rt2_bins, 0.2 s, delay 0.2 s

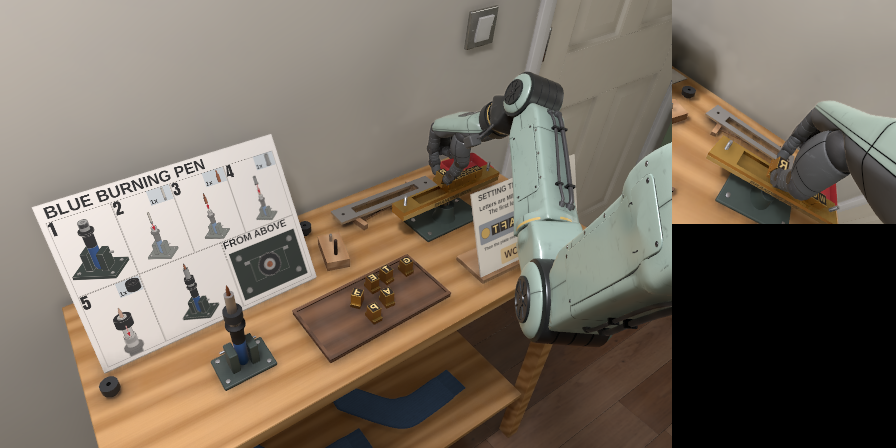R 702 -128 968, 12 5 -99, 96 25 12, 4, tips 19 40 148, 22 73 150, 8 54 75, -14 52 68. Base. Camera -63 294 1532, 75 -19 -63, -26 -96 -2

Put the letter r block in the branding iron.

0 129 128 126 128 128 128 255 128 128 128 128 128 128 128 128 128 128 128 128 128 128 128
